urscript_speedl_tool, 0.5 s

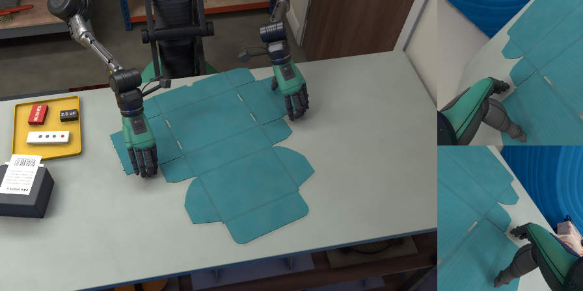R -192 1068 710, -13 99 1, 43 7 -90, 96, tips 15 -12 123, 21 106 124, 4 107 125, -13 107 122, -28 104 102. L 202 1068 899, 6 99 11, -44 -7 89, 96, tips 15 12 123, 21 -106 124, 3 -107 125, -13 -107 122, -28 -104 102. Base. Camera 1885, 1 82 57, 100 -1 0

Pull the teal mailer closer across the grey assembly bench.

speedl(in_tool([0.014, -0.056, -0.005, 0.02, 0.02, 0.08]), a=5) # right
rq_move(0) # right
set_thumb([0.000, 0.000, 0.000]) # right
set_index([0.000, 0.000, 0.000]) # right
set_middle([0.001, -0.004, 0.001]) # right
set_ring([0.000, 0.000, 0.000]) # right
set_little([0.000, 0.000, 0.000]) # right
speedl(in_tool([0.020, 0.024, -0.004, 0.01, -0.01, 0.09]), a=5) # left
rq_move(0) # left
set_thumb([0.000, 0.000, 0.000]) # left
set_index([0.000, 0.000, 0.000]) # left
set_middle([0.000, 0.000, 0.000]) # left
set_ring([0.000, 0.000, 0.000]) # left
set_little([0.000, 0.000, 0.000]) # left
set_base([0.000, 0.000, 0.000])
